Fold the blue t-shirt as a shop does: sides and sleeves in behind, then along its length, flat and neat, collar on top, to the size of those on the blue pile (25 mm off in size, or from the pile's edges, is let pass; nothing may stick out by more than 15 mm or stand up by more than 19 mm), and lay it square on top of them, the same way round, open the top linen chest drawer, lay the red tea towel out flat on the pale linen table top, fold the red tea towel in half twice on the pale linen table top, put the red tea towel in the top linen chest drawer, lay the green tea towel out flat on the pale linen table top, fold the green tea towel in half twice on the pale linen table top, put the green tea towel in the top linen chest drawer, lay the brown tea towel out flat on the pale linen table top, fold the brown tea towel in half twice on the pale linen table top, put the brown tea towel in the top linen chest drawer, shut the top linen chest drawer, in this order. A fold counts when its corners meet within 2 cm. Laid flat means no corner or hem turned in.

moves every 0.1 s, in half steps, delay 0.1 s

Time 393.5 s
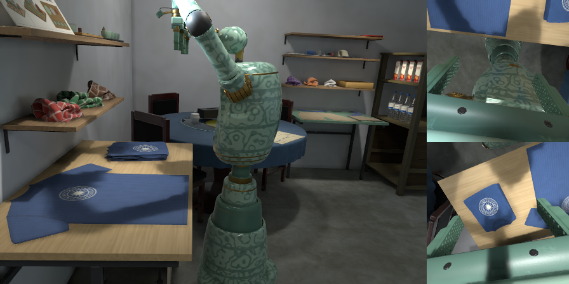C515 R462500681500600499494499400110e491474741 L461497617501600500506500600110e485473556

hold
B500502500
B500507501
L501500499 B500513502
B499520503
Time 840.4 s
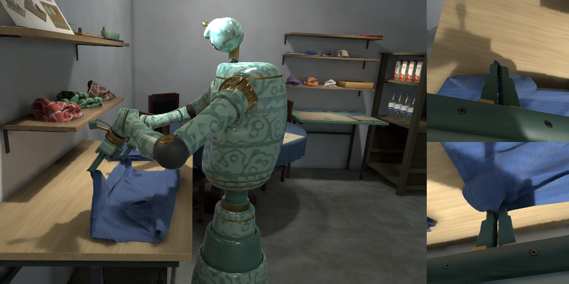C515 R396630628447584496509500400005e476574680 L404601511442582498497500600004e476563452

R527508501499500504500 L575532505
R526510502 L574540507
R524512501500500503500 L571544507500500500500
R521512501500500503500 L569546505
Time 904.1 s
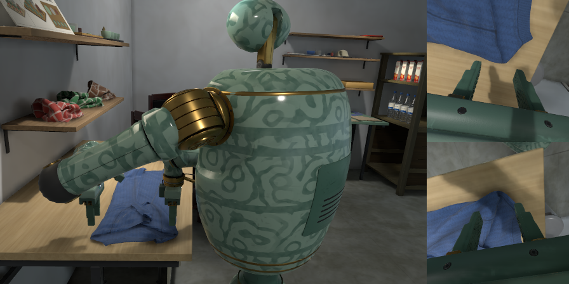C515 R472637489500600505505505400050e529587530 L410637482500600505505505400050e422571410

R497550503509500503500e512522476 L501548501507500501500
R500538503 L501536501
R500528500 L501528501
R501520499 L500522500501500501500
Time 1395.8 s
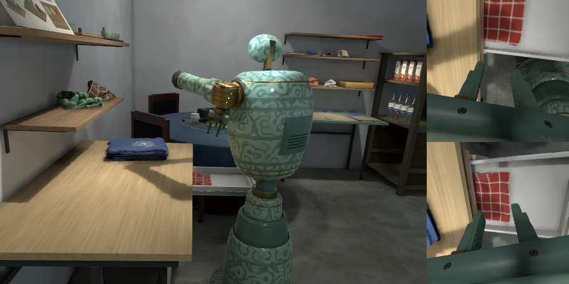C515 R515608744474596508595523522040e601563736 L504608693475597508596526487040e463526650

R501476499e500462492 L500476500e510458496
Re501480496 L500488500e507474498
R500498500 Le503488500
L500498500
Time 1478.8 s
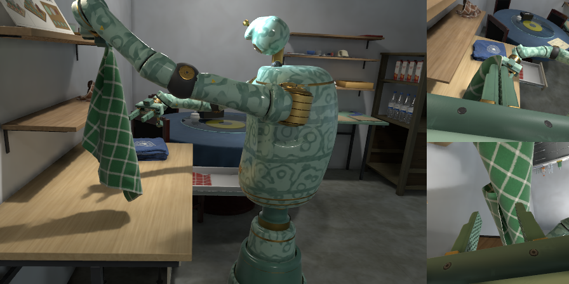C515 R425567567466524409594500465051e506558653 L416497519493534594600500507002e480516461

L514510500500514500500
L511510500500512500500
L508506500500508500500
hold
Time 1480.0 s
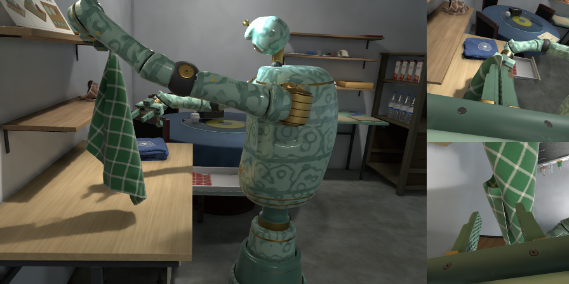C515 R425567567466524409594500465051e506558653 L418499519501534594600500499002e480515463

hold
hold
hold
hold
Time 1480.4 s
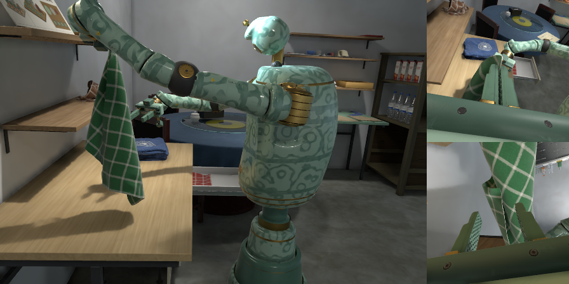C515 R425567567466524409594500465051e506558653 L418499519501534594600500499002e480515463

hold
hold
hold
hold
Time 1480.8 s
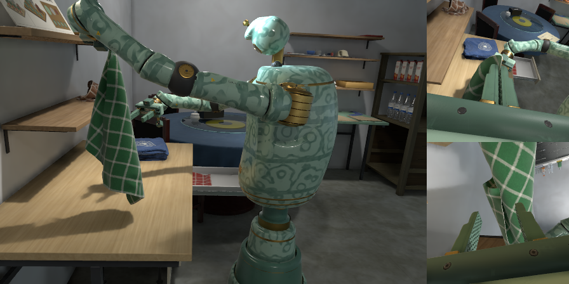C515 R425567567466524409594500465051e506558653 L418499519501534594600500499002e480515463

hold
hold
hold
hold
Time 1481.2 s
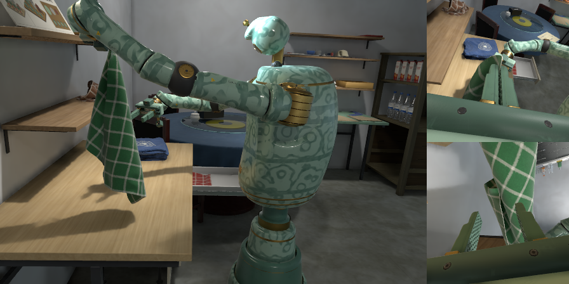C515 R425567567466524409594500465051e506558653 L418499519501534594600500499002e480515463

hold
hold
hold
hold
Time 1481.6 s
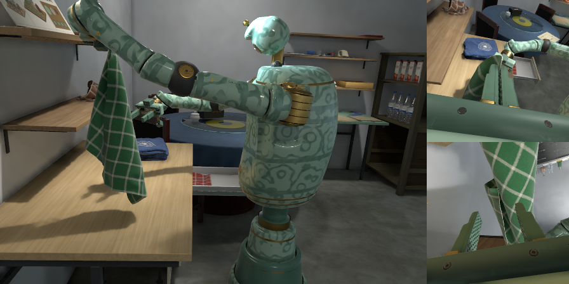C515 R425567567466524409594500465051e506558653 L418499519501534594600500499002e480515463

hold
hold
hold
hold
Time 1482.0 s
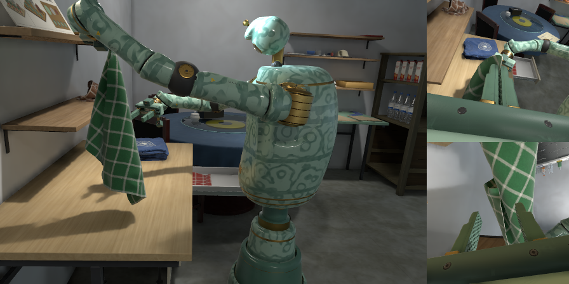C515 R425567567466524409594500465051e506558653 L418499519501534594600500499002e480515463

hold
hold
hold
hold
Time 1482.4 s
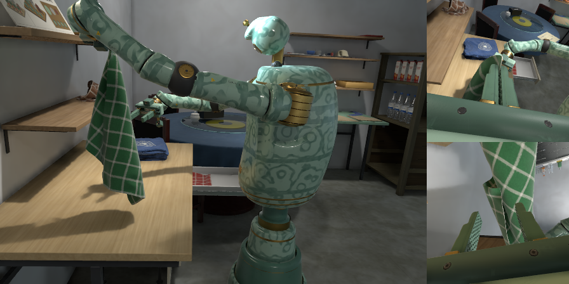C515 R425567567466524409594500465051e506558653 L418499519501534594600500499002e480515463

hold
hold
R501500482499508501496
R499502463497516503494
R500500456494520503500
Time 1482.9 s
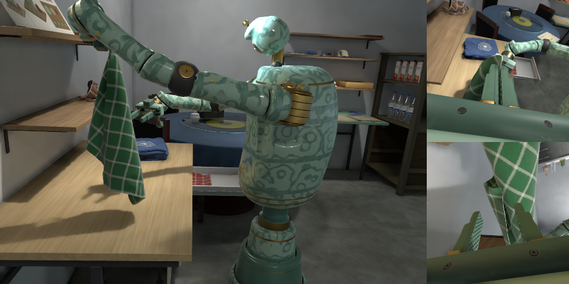C515 R424567563461523411592500460045e506558652 L418499519501534594600500499002e480515463

R500500456494520503500
R502500455496518502500
R500500459496518502496
R501500467497514503500e477458498
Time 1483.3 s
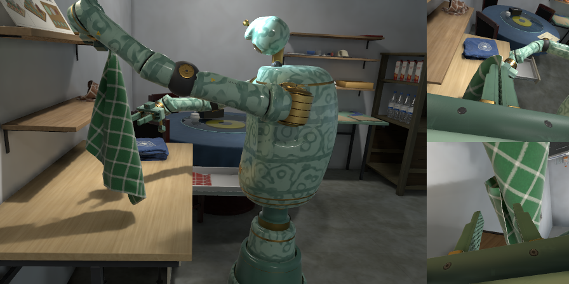C515 R424568554448520417585500447041e503554652 L418499519501534594600500499002e480515463

R505498474497508503500e486478495
R508498474499506501500e494520486
R504498476499508501497e502552480 L501498501
R499500475496512502500e508582469
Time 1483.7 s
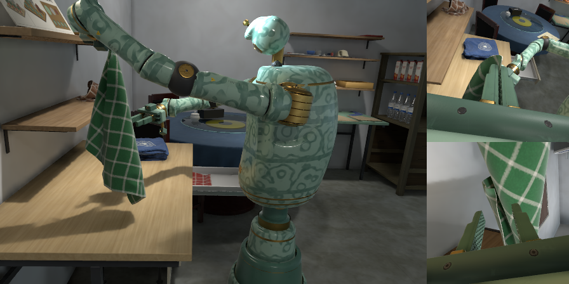C515 R425568549443518420581501442038e501556649 L418499519501534594600500499002e480515463

R496500469496516502500e512598453
R496502463497520503500
R498500462496520504500
R499498472494516503500
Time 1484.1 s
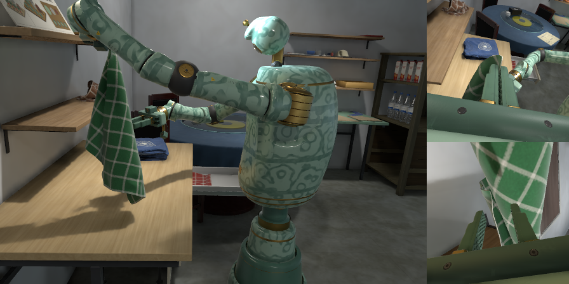C515 R424568541433515427574501433038e503575638 L418499519501534594600500499002e480515463

R501498487497508500497
hold
hold
hold
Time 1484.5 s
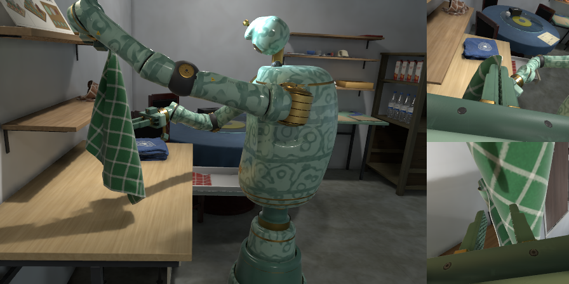C515 R424568540431514429571500430035e504579634 L418499519501534594600500499002e480515463

hold
R501500501 L501498499506500500500
R502500507500498500500 L501498499511500500500
R502500507500496500500 L501500499514500500500
R502498507 L501500499516500498500e496538496
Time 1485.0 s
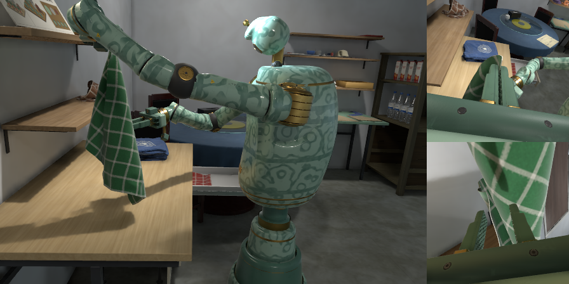C515 R424568540431514429572500431035e504578636 L418499519501529596600500499002e480519461

R502498507500496500500 L501500499516500498500
R503498508 L503498500516502501500
R503498508500496500500 L501498499516502501500
R504498507501496501500 L501498499516500501500
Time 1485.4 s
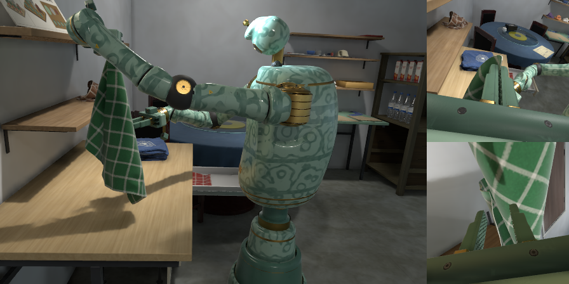C515 R424568542433514427574499432035e504575638 L418499519501518598600500499002e479526460

R502498507501496501500 L501500499516500498500
R503500506500496500500 L501500499516500498500
R503500508500496500500 L501498499516500501500
R503498508500496500500 L501498499516500501500
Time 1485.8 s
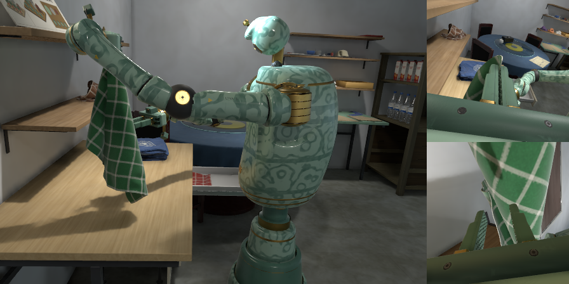C515 R424568543435514425576500435035e504572641 L418499518501507600600500499002e479533459

R503498506 L504498498514502500500
R502500507500496500500 L503500497514502500500
R502500507 L501500499514500500500
R502500507500496500500 L501498499514500500500
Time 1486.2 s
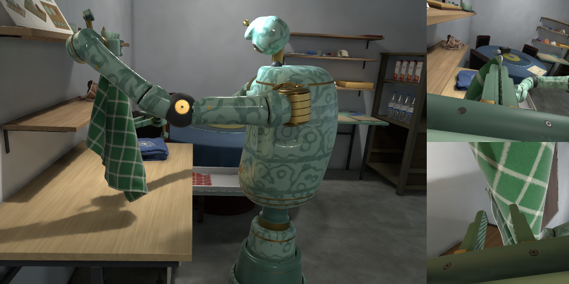C515 R425568545437514423577500437035e504569644 L418499518501497600600500499002e479538460

R503500506 L501498499511500500500
hold
L503500500500500500500
R501498499
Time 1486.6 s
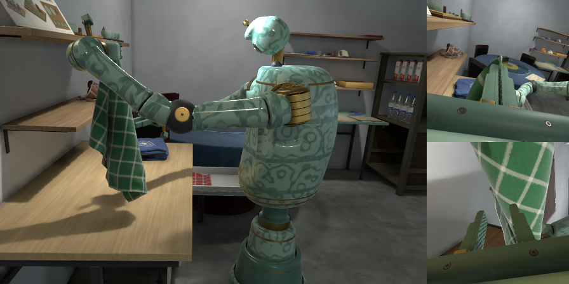C515 R425568546438514423578500438035e504567645 L418499518501491600600500499002e479540460

hold
hold
L500498500
hold
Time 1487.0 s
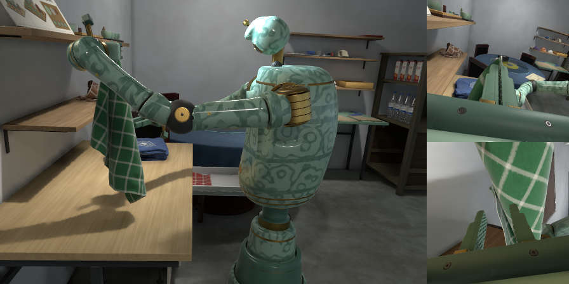C515 R425568546438514423578500438035e504567645 L418499518501491600600500499002e479540460

hold
hold
hold
hold
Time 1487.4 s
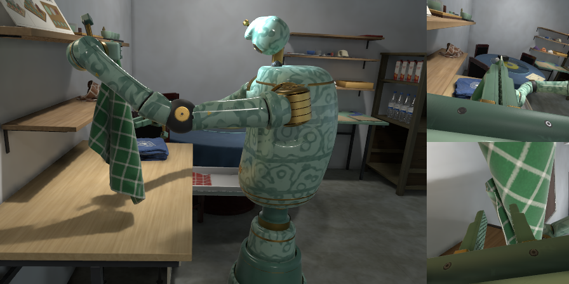C515 R425568546438514423578500438035e504567645 L418499518501491600600500499002e479540460

hold
hold
hold
hold
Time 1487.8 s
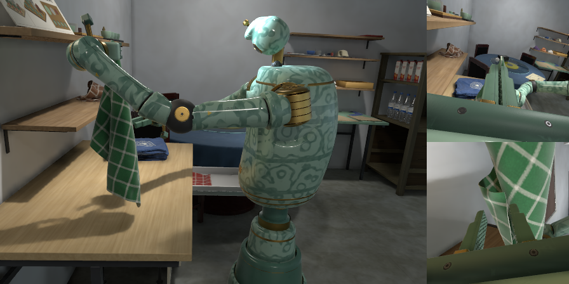C515 R425568546438514423578500438035e504567645 L418499518501491600600500499002e479540460

hold
hold
hold
hold
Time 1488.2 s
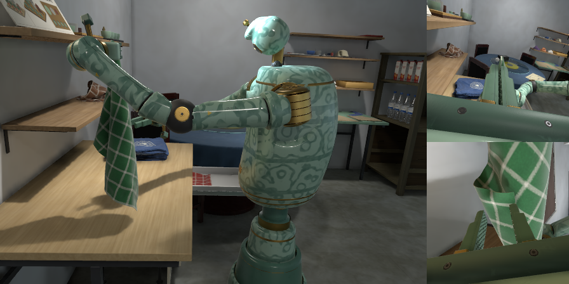C515 R425568546438514423578500438035e504567645 L418499518501491600600500499002e479540460

hold
hold
hold
hold
